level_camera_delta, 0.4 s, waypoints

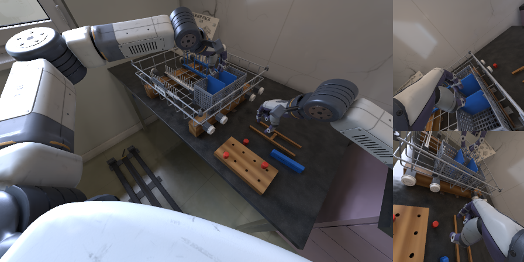R 252 389 334, 0 100 0, -24 0 97, 25, tips 15 19 124, 15 75 125, 6 44 74, -10 40 66, -22 39 59. L 85 281 531, 17 97 17, -69 25 -68, 20, tips 15 -29 124, 23 -64 125, 6 -65 125, -10 -40 66, -21 -39 60. Base. Camera 513, 0 79 62, 100 0 0

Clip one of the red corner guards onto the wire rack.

R466550499500500500499t500500500i500500500m500500500r500500500l500500500 L501500500500500500499t500501500i500499500m500500500r500500500l500500500 B500500500
